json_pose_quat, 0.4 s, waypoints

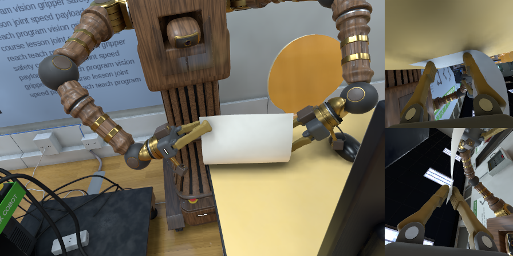R 509 -4 870, 16 90 41, -96 24 -15, 1. L 505 189 760, -21 -74 -64, 96 -27 0, 59. Camera 964 -57 1207, -80 4 -60, 14 98 -13
{"right": {"position": [0.509, -0.004, 0.870], "rotation": [0.688, -0.381, 0.386, 0.482], "gripper": 0.001}, "left": {"position": [0.505, 0.189, 0.760], "rotation": [0.258, 0.721, 0.547, -0.339], "gripper": 0.059}}

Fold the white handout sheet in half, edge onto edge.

{"right": {"position": [0.451, 0.011, 0.845], "rotation": [0.715, -0.569, 0.234, 0.333], "gripper": 0.000}, "left": {"position": [0.504, 0.189, 0.758], "rotation": [0.257, 0.720, 0.548, -0.338]}}
